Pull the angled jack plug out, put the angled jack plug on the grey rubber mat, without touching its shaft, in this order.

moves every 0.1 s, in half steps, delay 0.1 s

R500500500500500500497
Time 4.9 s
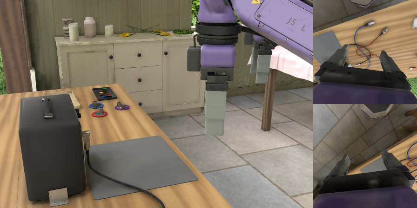C519 R568558477500600500489500401094e632544512 L525553388500600500488500401094e590543359

R484502494500498506500
R457504484499496513494
R425508471498492523500
R398512462496488532494e421540507
R382514455495486538500e413548505
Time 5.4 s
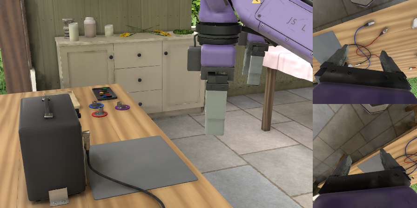C519 R560559474491600499492498400079e627546513 L525553388500600500488500401094e590543359

R373514453494486543494
R368514450495484545500
R368514450495484545494
R368516450495484545500e434548490
R370516450495484547494e437550489
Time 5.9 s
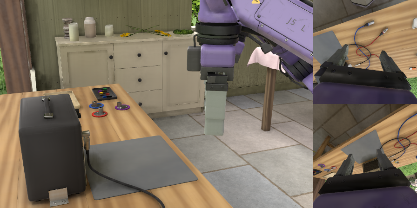C519 R532562464463593493504494400067e609556512 L525553388500600500488500401094e590543359

R370516450493486547500e439552486
R370516448493484547494
R370518450495484545500
R372520449495484545495
R374524449495486547500e453550479
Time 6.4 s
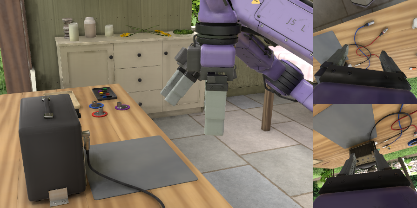C519 R504566453437576484518494402050e596566508 L525553388500600500488500401094e590543359

R374526451495486547500e455556476
R381528453495486545500e456556474
R392528457494486541500
R408528463495488536500
R427526471498490532500
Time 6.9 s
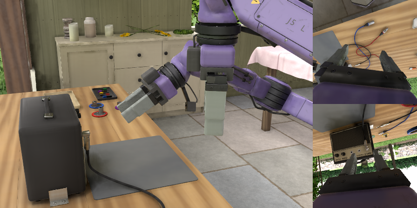C519 R478572443419553474529497404050e586576501 L525554388500600500488500401094e590543359

R450520480498492523500
R473510490
hold
hold
hold
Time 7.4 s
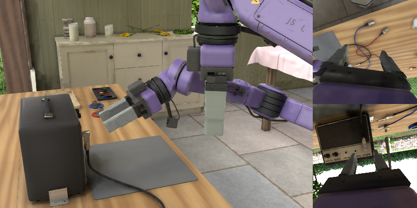C519 R470575440415542470533500406050e583581498 L525554388500600500488500401094e590543359

R498502499500500500494
R486514493
R474528488500500500493
R464538486
R461538485500500500497e481522464
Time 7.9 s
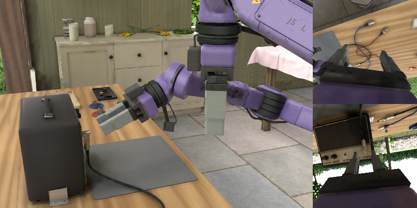C519 R467578438415542470533500406037e582582497 L525553388500600500488500401094e590543359

R462532487
R468522487
R477514491
R484508496
hold
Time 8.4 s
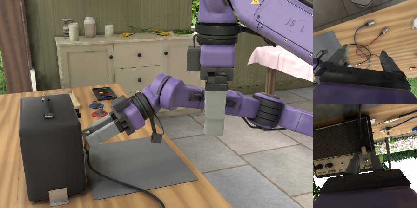C519 R460584436415543469534500406034e579585489 L525554388500600500488500401094e590544359

R496502499500500500497
R500500498500500500497
R500500498500500500469
hold
hold
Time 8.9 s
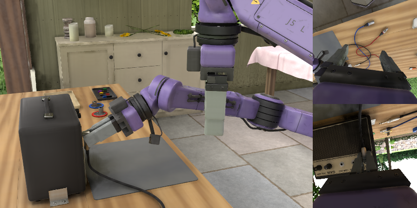C519 R459584436415543469534500406013e578585487 L525554388500600500488500401094e590544359

hold
R502498501
R507498502
R514498505
R523498509
R534498512
R551498516
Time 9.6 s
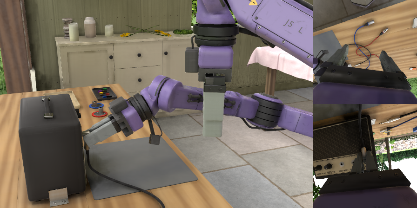C519 R459584436415542470533500406014e578585489 L524554387500600500489500401094e590544359

R570498524
R577498528e531504577 L512492507
R557498523e525506558
R529506507 L495502497
hold
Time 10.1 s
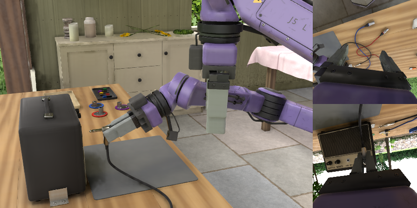C519 R471584441414542470533500406012e584585502 L526553389500600500488500401094e590543359

R505500497 L501500496
hold
hold
R500502502 L500500502
hold
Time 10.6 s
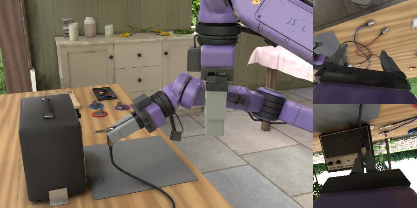C519 R472584440415542470533500406012e584585503 L525554388500600500488500401094e590543359

R500500502
hold
R500500500500502500500
R506500507491508496500
R512504516482516492500
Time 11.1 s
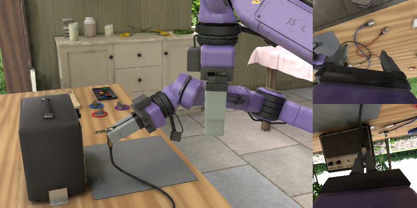C519 R472584440415543470533499406012e584585503 L525554388500600500488500401094e590543359

R513508528472522488500
R510512533468526485500
R507516537465528484500
R503518538465528484500
R501520537465528484500
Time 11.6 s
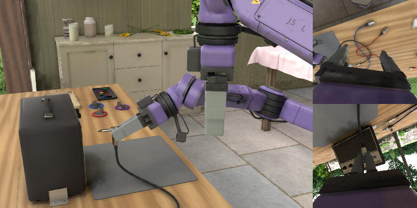C519 R474587447414545476515476404012e587585507 L525554388500600500488500401094e590543359

R498522535465528484500e502508508
R498524533465528484500e502512508
R496526534465528484500e502514508
R496528534465528484500
R496528532465528484500
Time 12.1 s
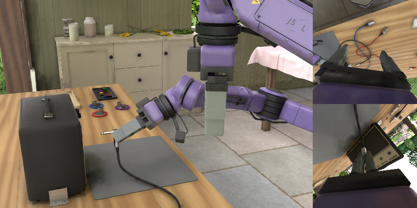C519 R474592454415549481491451413012e588587509 L525554388500600500488500401094e590543359

R497530530465530484500
R497532528465530484500
R496534524465528484500
R495534522465528484500
R495536520465528484500
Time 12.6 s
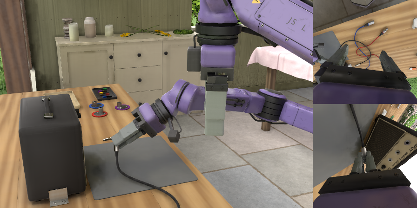C519 R473599460418555486466433434012e588588510 L525554388500600500488500401094e590543359

R496536517465528484500e495514497
R497536513465528484500e495516497
R498534507465528484500
R499530504465528484500
R500526502467528483500
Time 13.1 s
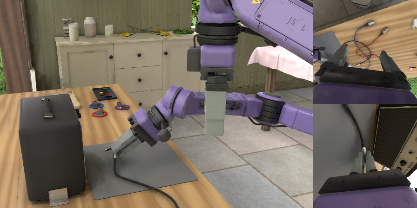C519 R472607464422561487446424463012e587591510 L525554388500600500488500401094e590543359

R500518500472524486500
R500512500479518489500
R500506500486512495500
hold
hold
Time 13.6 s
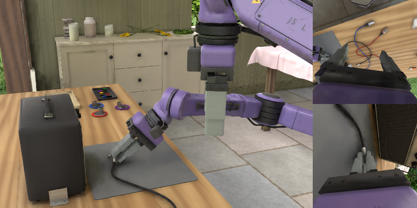C519 R472610464425565487436424485012e586591508 L525554388500600500488500401094e590543359

hold
hold
R500500500500500500511
hold
hold
hold
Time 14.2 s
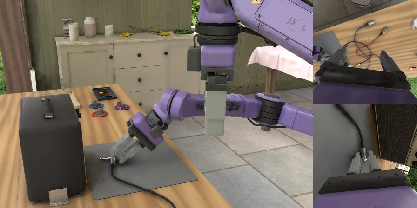C519 R472610464425565487436424486023e586591509 L525554388500600500488500401094e590543359

R504496501
R513488501
R526472504500500500506
R539452507e520484524
R550430510500500500518e526480529
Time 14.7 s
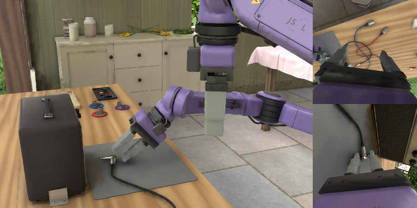C519 R475607464425565487436424486029e587590510 L525554388500600500488500401094e590543359

R558408508e524466523
R554394509500500498512e522458515
R545390507e517454504
R530412505e509464496
R517448502
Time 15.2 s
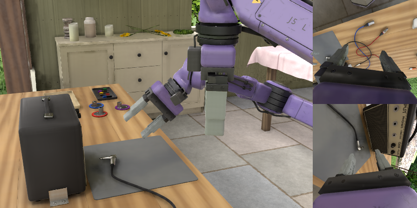C519 R486587466425565487436424486059e593583514 L525554388500600500488500401094e590543359

hold
R500494500
hold
hold
hold
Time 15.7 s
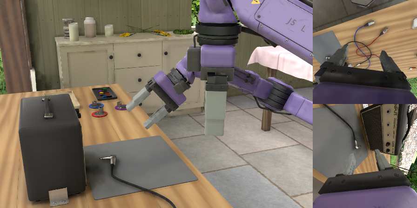C519 R487582466426566487436425486059e593580514 L525554388500600500488500401094e590543359

hold
hold
hold
hold
hold
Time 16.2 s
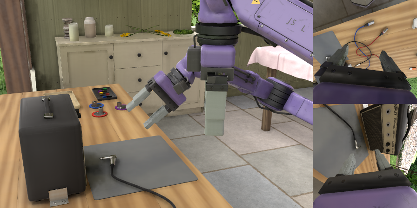C519 R487582466426566487436425486059e593580514 L525554388500600500488500401094e590543359

done
